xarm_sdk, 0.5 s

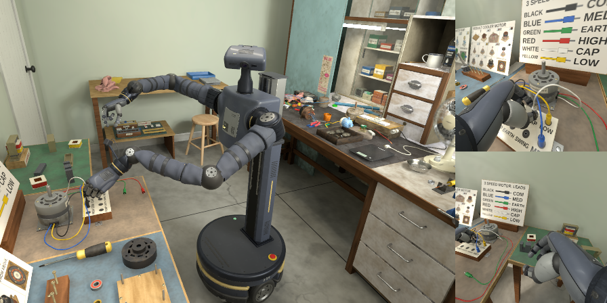R 598 -264 215, 24 52 -82, 97 -16 18, 8, tips 15 30 124, 15 63 125, 6 43 74, -10 40 66, -22 39 59. L 770 42 69, 44 -37 -82, -79 -59 -16, 0, tips 14 -36 124, 17 -57 125, 7 -45 63, -10 -43 56, -22 -42 51. Base. Camera 844 1102 722, -49 -75 -43, -85 53 4
right.set_servo_cartesian([598.0, -264.4, 214.8, 167.6, -33.0, 87.3])
right.set_gripper_position(74)
right.move_thumb(15.0, 30.0, 124.2)
right.move_index(15.3, 63.4, 125.3)
right.move_middle(5.9, 43.2, 73.9)
right.move_ring(-9.7, 40.4, 65.7)
right.move_little(-21.7, 38.6, 59.2)
left.set_servo_cartesian([770.3, 41.7, 68.8, -168.9, -33.5, -59.2])
left.set_gripper_position(0)
left.move_thumb(14.4, -36.4, 124.1)
left.move_index(16.6, -56.5, 125.2)
left.move_middle(6.5, -45.4, 63.0)
left.move_ring(-10.1, -43.0, 55.8)
left.move_little(-21.9, -41.9, 50.5)
base.move(0.0, 0.0, 0.0)

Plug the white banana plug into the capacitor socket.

right.set_servo_cartesian([599.2, -264.2, 214.2, 167.7, -33.0, 87.2])
right.move_thumb(15.7, 30.1, 124.3)
right.move_index(14.9, 63.7, 125.1)
right.move_middle(5.7, 43.2, 74.0)
right.move_ring(-9.7, 41.1, 66.0)
right.move_little(-21.5, 38.7, 59.2)
left.set_servo_cartesian([771.8, 43.6, 57.7, -164.5, -32.5, -61.5])
left.move_thumb(19.6, -69.6, 108.0)
left.move_index(22.7, -24.6, 108.3)
left.move_ring(-10.6, -42.8, 56.5)
left.move_little(-21.2, -41.1, 51.2)
base.move(0.1, 0.0, 0.0)
